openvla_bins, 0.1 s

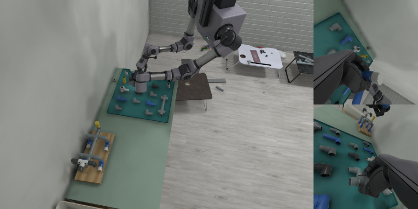R -121 -274 1820, -1 62 78, -65 59 -47, 27, tips 15 23 125, 22 63 126, 5 67 125, -11 40 59, -27 38 54. L -169 -228 1554, 3 -80 60, 56 -48 -67, 26, tips 10 -27 123, 22 -67 126, 5 -71 127, -12 -43 55, -28 -41 50. Base. Camera 1428, 3 -57 -82

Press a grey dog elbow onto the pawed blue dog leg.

134 140 117 117 116 112 32 128 128 128 128 128 128 128 128 128 128 128 127 128 128 128 126 122 125 141 125 127 29 128 128 128 128 128 128 128 128 128 128 128 128 128 128 128 128 128 128
